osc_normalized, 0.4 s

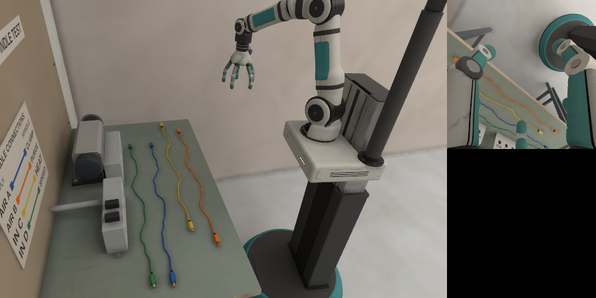R 317 -411 365, 0 0 -100, 0 100 0, 127, tips 0 -66 153, 70 -23 151, 44 60 151, -44 60 151, -70 -23 151. Base. Camera 619 968 904, -15 -82 -56, -99 13 7

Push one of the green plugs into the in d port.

[0.000, 0.000, 0.000, 0.000, 0.000, 0.000, 0.10, 0.000, 0.179, -0.014, -0.123, 0.039, 0.005, -0.078, -0.107, 0.005, 0.078, -0.107, 0.005, 0.123, 0.039, 0.005, 0.000, 0.000, 0.000]
